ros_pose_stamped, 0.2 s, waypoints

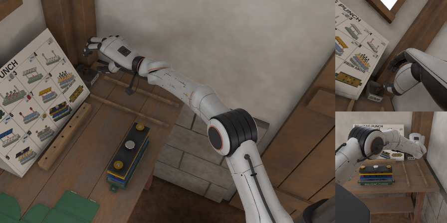R 245 -916 132, 39 -59 -71, 39 -59 71, 50, tips 21 31 177, 34 102 178, 9 102 177, -14 57 94, -30 55 85. Base. Camera 466 -17 997, -35 -52 -78, -90 42 12
pose: {position: {x: 0.2453, y: -0.9161, z: 0.1318}, orientation: {x: 0.885, y: 0.266, z: 0.112, w: 0.365}}
gripper: {position: 0.0499}
thumb: {thumb_x: 0.0212, thumb_y: 0.0305, thumb_z: 0.1767}
index: {index_x: 0.0338, index_y: 0.1019, index_z: 0.1778}
middle: {middle_x: 0.0094, middle_y: 0.1016, middle_z: 0.1774}
ring: {ring_x: -0.0140, ring_y: 0.0566, ring_z: 0.0939}
little: {little_x: -0.0300, little_y: 0.0552, little_z: 0.0845}
base: {forward: 0.0000, left: 0.0000, turn_left: 0.000}

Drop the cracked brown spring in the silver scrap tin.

finished: true
